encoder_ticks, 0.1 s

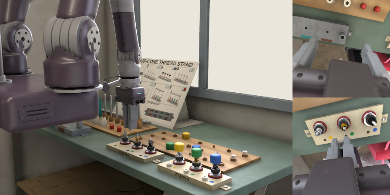R joints -31 24 36 101 -1 19 32, 355 -15 95, 0 -1 -100, -1 -100 1, 13. L joints 20 15 27 103 0 35 -20, 396 311 190, 0 0 -100, 0 -100 0, 94. Torso joints 747. Base. Camera -360 -944 385, 63 75 -17, 76 -65 -1
1699,2325,2456,3195,2035,2265,2415,13,2275,2218,2360,3220,2047,2442,1822,94,747,0,0,2048

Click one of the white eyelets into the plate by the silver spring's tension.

1620,2366,2451,3158,2053,2269,2476,0,2275,2219,2360,3219,2048,2443,1822,94,747,0,0,2048
